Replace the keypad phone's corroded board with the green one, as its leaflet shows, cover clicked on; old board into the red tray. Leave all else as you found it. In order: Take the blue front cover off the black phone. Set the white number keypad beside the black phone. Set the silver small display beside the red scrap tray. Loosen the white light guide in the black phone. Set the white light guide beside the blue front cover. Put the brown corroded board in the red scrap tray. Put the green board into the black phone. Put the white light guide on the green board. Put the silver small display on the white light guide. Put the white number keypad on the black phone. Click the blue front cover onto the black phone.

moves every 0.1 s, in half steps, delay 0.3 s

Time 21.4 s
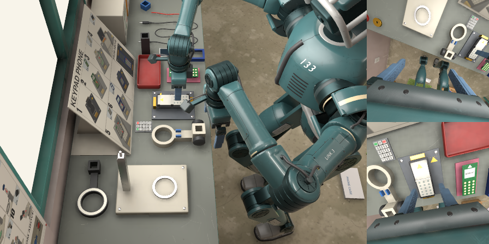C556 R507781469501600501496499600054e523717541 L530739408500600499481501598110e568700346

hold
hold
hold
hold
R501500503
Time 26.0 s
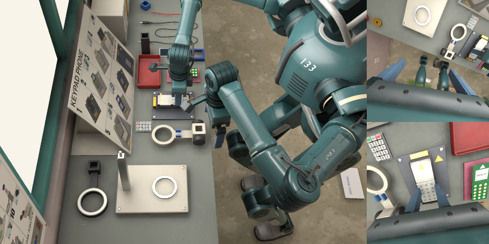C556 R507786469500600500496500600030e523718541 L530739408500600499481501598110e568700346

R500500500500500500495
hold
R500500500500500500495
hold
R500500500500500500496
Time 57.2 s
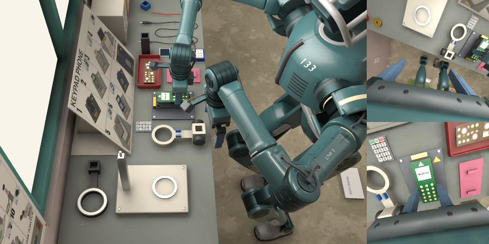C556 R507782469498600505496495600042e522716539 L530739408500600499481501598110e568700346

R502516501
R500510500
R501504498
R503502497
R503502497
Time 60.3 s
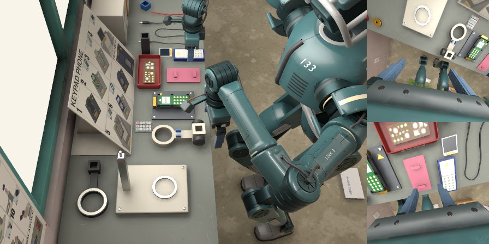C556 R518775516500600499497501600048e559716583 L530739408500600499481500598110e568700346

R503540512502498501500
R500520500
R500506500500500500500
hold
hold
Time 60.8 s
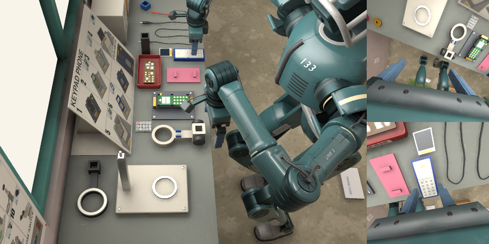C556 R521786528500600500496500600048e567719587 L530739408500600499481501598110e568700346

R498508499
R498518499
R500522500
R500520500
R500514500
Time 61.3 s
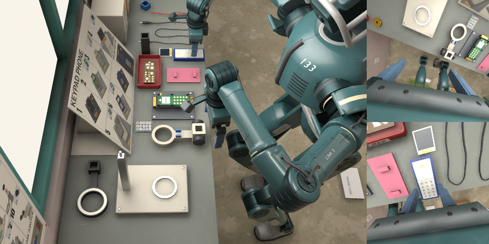C556 R521787528500600500496500600048e566719587 L530739408500600499481501598110e568700346

R500508500
hold
R500502500500500500495
hold
R500502500500500500495
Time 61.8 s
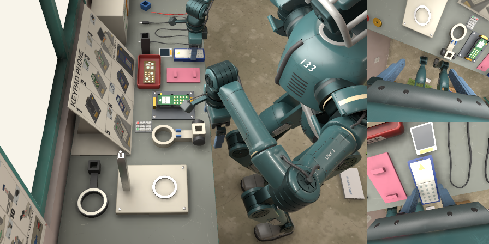C556 R521791528500600500496500600048e566720586 L530739408500600499481501598110e568700346

hold
R500502500500500500495
hold
R500498500
R500484500
R499464497
R497436488
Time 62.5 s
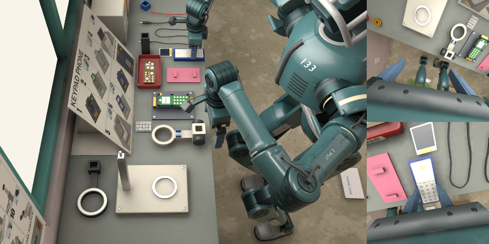C556 R521791528500600500496500600042e566720586 L530739408500600499481501598110e568700346

R493420472e480478491 Le501500498
R487438441502500501500
R479468411
R474490398503500499500
R473498395502500501500
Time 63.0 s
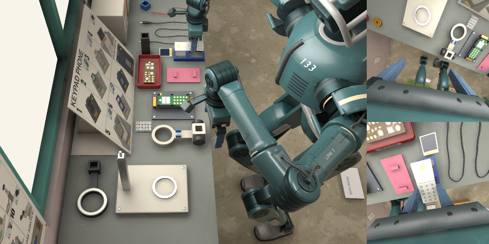C556 R519776522499600500496500600042e561716584 L530738408500600499481501598110e568700346

R476500394502500501500
R476500394502500501500e419486412
R476500394501500503500
R475500396501500503500
R476508399501500503500
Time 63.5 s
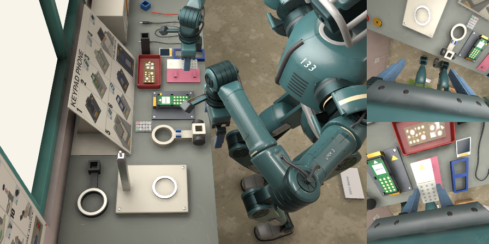C556 R512775494500600503496497600042e536713563 L530739408500600499481501598110e568700346

R477520406502500501500
R485536438
R492544470
R497532492
hold
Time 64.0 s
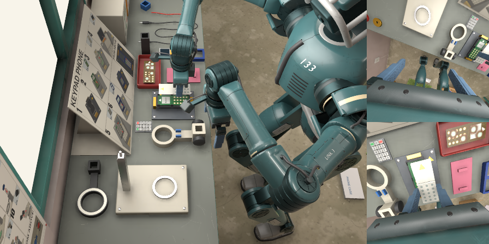C556 R507779470499600506497494600042e523715540 L530739408500600499481501598110e568700346

hold
hold
R502506501
R502510501
R500510500501500503500
R500508500
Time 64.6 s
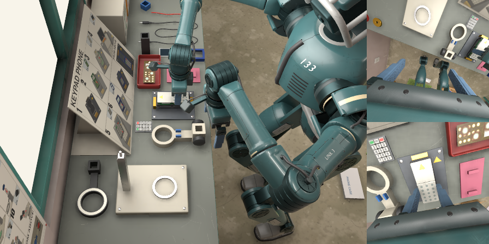C556 R506783468498600505497495600042e522717539 L530739408500600499481501598110e568700346

R503504499500500500500
R503502499
R501502498
R501504498
R500506500495500497500
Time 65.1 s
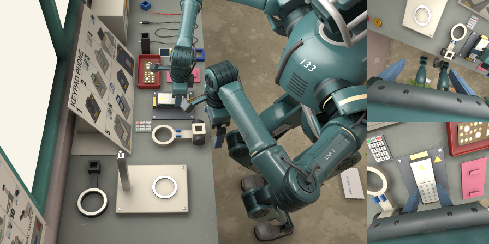C556 R507785468498600505497495600042e522718538 L530739408500600499481501598110e568700346

R499508502489500495500
hold
hold
hold
R498500499500500500511
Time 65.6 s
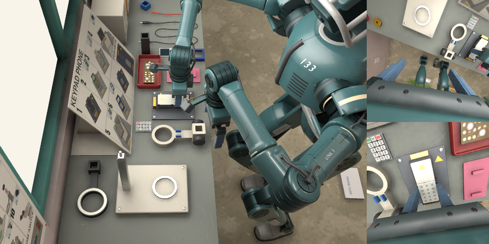C556 R507786468500600500497500600042e523719541 L530739408500600499481501598110e568700346

hold
hold
hold
R502488501
R502468501
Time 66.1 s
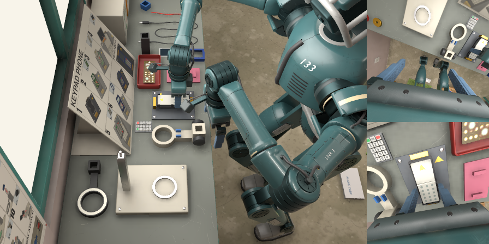C556 R507786468500600500497500600053e523719541 L530739408500600499481501598110e568700346

R497452516
R491446544
R487456571
R485478590
R482496597e543494575
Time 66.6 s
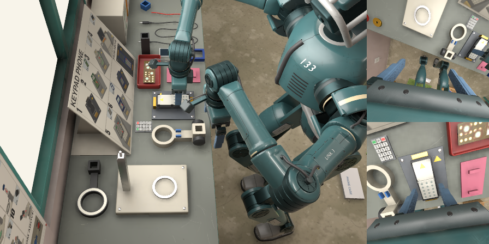C556 R506779471500600500497500600053e525715545 L530739408500600499481501598110e568700346

R480500601
R481500599
R480502601500498500500
R480500601
R483500600
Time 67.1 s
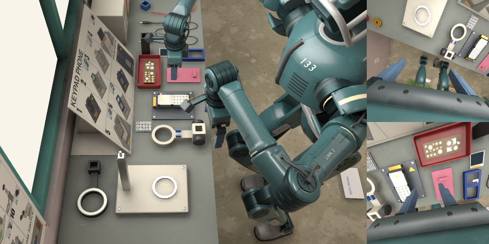C556 R502774495500600500497500600053e536714564 L530739408500600499481501598110e568700346

R483506600
R482516595
R484536578
R489564552
R495568526
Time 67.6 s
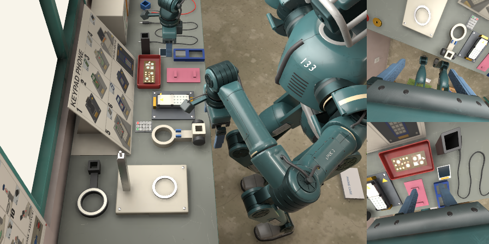C556 R496776524500600499496501600053e550716577 L530739408500600499481501598110e568700346

R498552510e496506498
R499528502
hold
R501502498
hold
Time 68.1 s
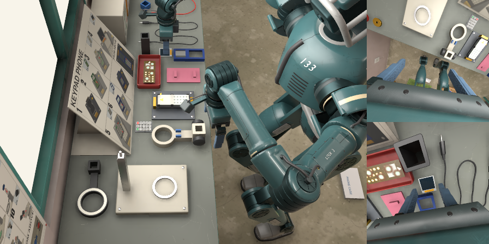C556 R494789532500600499496501600053e551719578 L530739408500600499481501598110e568700346

R500500500
R500504500
R500512500501500498500
R500518500
R500518500
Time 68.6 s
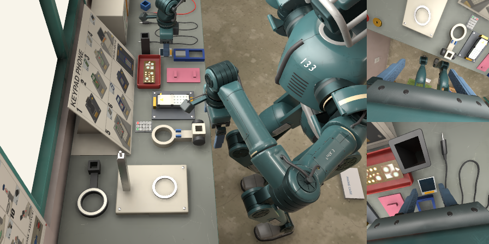C556 R494790532500600500496500600053e551719578 L530739408500600499481501598110e568700346

R500516500
R499510497
R499504497
hold
R500500500500500500495
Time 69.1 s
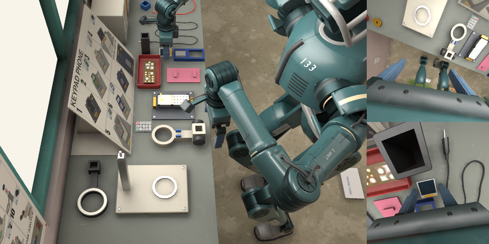C556 R494794531501600500496500600053e550720577 L530739408500600499481501598110e568700346

hold
hold
R500500500500500500495
hold
R500500500500500500495
hold
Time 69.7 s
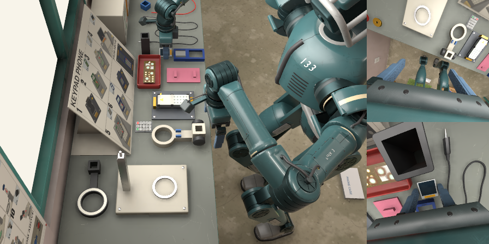C556 R494794531501600500496500600044e550720577 L530739408500600499481501598110e568700346

R500500500500500500495
R500498500
R500484500
R500466500
R501438498
R502420492
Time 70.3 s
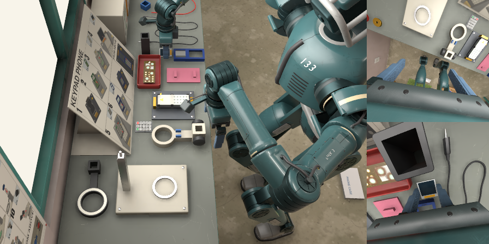C556 R494794531501600500496500600042e550720578 L530739408500600499481501598110e568700346

R501424465
R502444437501500498500
R503470413503500497500
R501490402e441488446
R501500397503500497500e440486439
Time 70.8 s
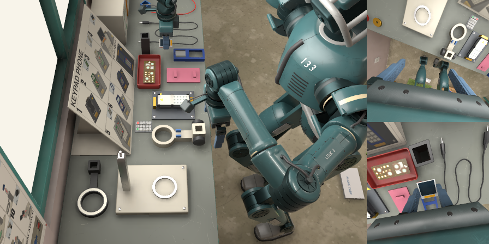C556 R495777526500600500496500600042e548716576 L530739408500600499481501598110e568700346

R501500397
R503500398501500498500
R502500400501500498500
R502500400501500498500
R502502400501500498500
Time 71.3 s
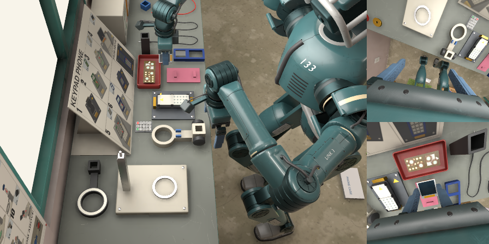C556 R495774500503600503496497600042e533714560 L530739408500600499481501598110e568700346

R504510401503500499500
R503522411
R500534443500500500500
R499540473
R499528493
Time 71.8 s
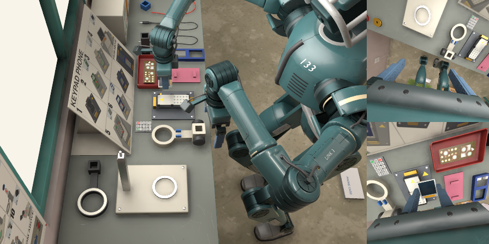C556 R496776474505600506496494600042e522715538 L530739408500600499481501598110e568700346

R500512500500500500500
hold
hold
R500504500500498500500
R497510501
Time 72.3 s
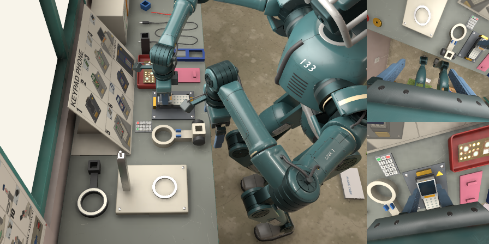C556 R496782468505600506496495600042e521718534 L530739408500600499481501598110e568700346

R499510502
R500508500
R499504497
R497502497
hold
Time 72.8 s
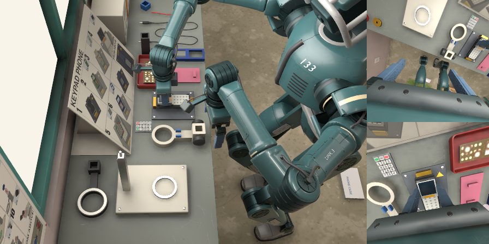C556 R496784468505600506495495600042e521719534 L530739408500600499481501598110e568700346

R498502499
R500504500493500506500
R500506500489500510500
hold
R500500500497500501500e500492504
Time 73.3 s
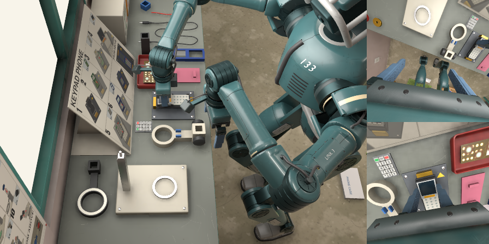C556 R496785468502600503495498600042e521719535 L530739408500600499481501598110e568700346

hold
hold
R500500500500500500511
hold
hold
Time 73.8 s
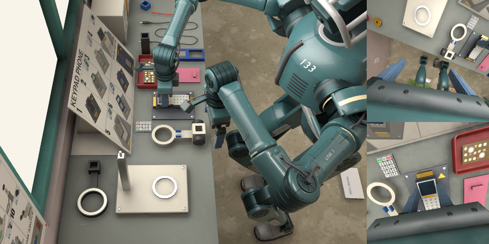C556 R496785468501600500495500600042e522718537 L530739408500600499481501598110e568701346

hold
R500498500
R499480497
R493462490
R473466463
R451482434
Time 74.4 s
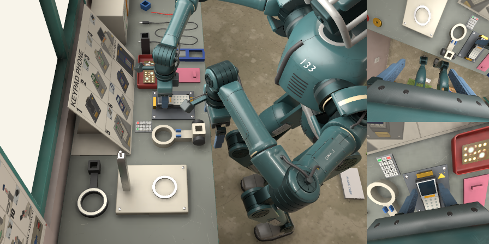C556 R496785468501600500495500600053e522718537 L530739408500600499481501598110e568701346

R441494418500500500500
R442504420
R450530433
R462552449
R478554472
